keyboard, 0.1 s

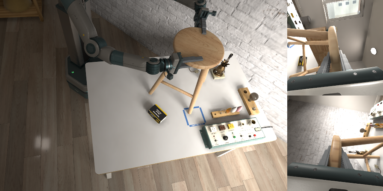R 411 843 699, 97 0 23, 0 100 0, 31. L 460 843 896, -8 0 -100, 0 -100 0, 31. Camera 2016, 11 87 48, 99 -13 0

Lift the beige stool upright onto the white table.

R> x31 L> x31
